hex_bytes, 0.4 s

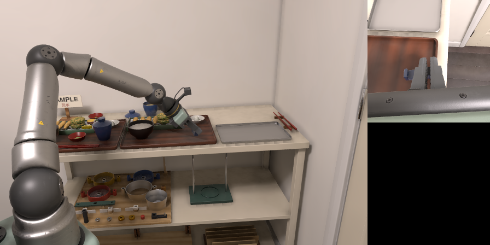R 37 452 1052, 67 72 16, 21 3 -98, 5. Base. Camera 1333, -1 37 93, 100 4 0

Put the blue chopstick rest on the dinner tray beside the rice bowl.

4997374E373E7288A6FFF800800800
